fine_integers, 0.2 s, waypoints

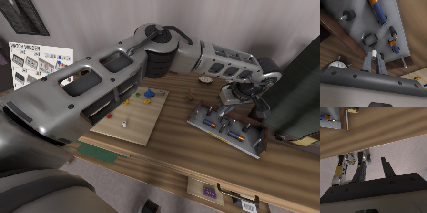R 329 -291 946, 0 0 -100, 16 -99 0, 44. L 543 -37 845, 25 17 -95, -56 83 0, 13. Base. Head 27 41. Camera 115 38 1172, 67 34 -66, 45 -89 0
32914,-29060,94604,-31311,-2517,50,4356,54325,-3718,84474,-8338,27167,1287,1328,0,0,0,4713,7149

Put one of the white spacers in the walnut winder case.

32899,-29078,94606,-31312,-2517,50,4406,54337,-3717,84285,-8344,27161,1283,980,1,1,-1,4694,7147
